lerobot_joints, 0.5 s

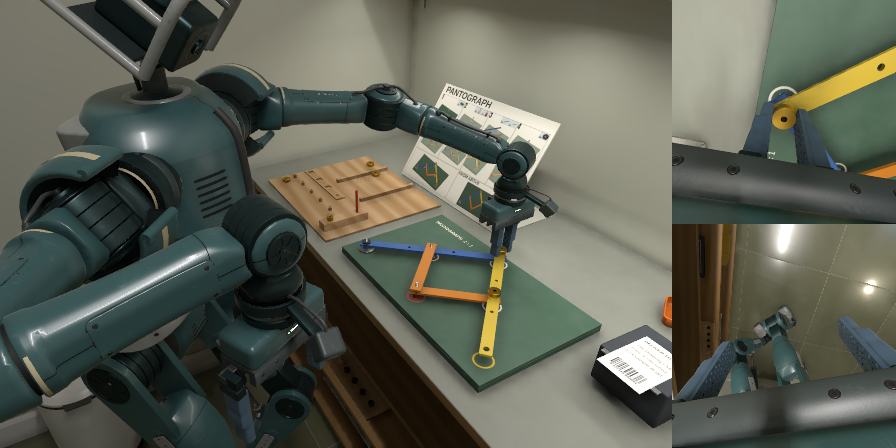R joints 127 81 -113 132 -77 96 -106, 311 -312 231, -1 0 -100, -38 -92 0, 110. L joints 84 31 -100 53 94 -77 -27, 603 284 64, 0 0 -100, -75 -67 0, 24. Torso joints 394. Base. Camera 466 -663 676, -20 83 -52, 97 22 -3
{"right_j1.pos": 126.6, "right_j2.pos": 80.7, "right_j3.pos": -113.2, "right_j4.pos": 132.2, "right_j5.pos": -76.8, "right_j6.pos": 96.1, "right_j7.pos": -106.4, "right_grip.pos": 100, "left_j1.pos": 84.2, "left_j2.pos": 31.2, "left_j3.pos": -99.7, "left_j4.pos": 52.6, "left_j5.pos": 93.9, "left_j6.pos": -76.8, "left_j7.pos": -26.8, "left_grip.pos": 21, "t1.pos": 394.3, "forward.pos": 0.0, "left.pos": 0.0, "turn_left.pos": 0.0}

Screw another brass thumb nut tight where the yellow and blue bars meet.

{"right_j1.pos": 126.7, "right_j2.pos": 80.6, "right_j3.pos": -113.1, "right_j4.pos": 132.2, "right_j5.pos": -76.6, "right_j6.pos": 96.2, "right_j7.pos": -106.4, "right_grip.pos": 100, "left_j1.pos": 83.7, "left_j2.pos": 31.2, "left_j3.pos": -98.4, "left_j4.pos": 52.4, "left_j5.pos": 93.0, "left_j6.pos": -77.7, "left_j7.pos": -93.7, "left_grip.pos": 0, "t1.pos": 393.2, "forward.pos": -0.1, "left.pos": -0.1, "turn_left.pos": 0.0}
